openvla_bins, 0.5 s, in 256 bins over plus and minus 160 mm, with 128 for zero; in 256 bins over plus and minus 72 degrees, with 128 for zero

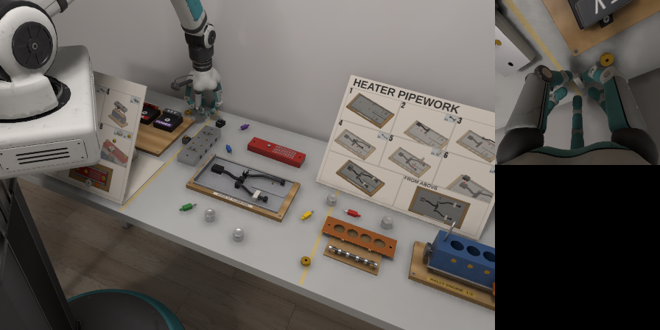R -137 -189 1304, -1 71 70, 28 -67 69, 38, tips 0 -27 147, 25 -8 146, 16 22 146, -16 22 147, -25 -8 146. Base. Camera 733, 6 -77 -64

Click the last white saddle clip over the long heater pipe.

130 118 122 122 92 100 61 128 128 128 128 128 128 128 128 128 128 128 128 128 128 128 128 128 128
